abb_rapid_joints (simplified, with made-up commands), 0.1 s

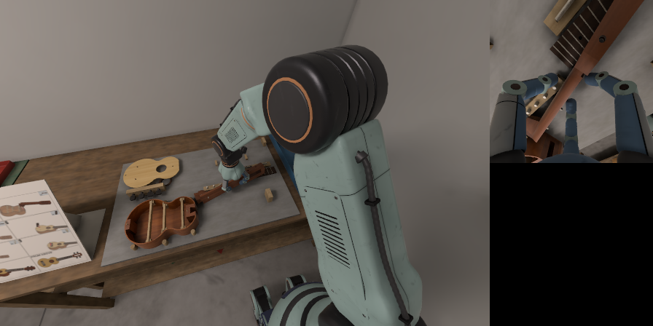R joints -17 26 108 -12 33 -168, 456 129 51, 9 -4 -99, -96 -26 -8, 45, tips 0 -31 146, 26 15 147, -27 15 146. Torso joints 263. Base. Camera 48 190 667, 62 -16 -77, -26 -97 0
MoveAbsJ [-17.3,26.4,108.3,-12.1,33.3,-168.0], v10, fine, tool0;
g_MoveTo 45.2;
Set_thumb [0.0,-30.6,146.4];
Set_index [26.5,15.3,146.7];
Set_middle [-26.6,15.1,146.4];
Set_torso [262.8];
Set_base [0.0,0.0,0.0];

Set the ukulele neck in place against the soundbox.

g_MoveTo 31.4;
Set_thumb [0.0,-21.6,146.4];
Set_index [18.5,10.8,146.7];
Set_middle [-19.1,10.6,146.4];
Set_base [0.0,-0.1,0.0];
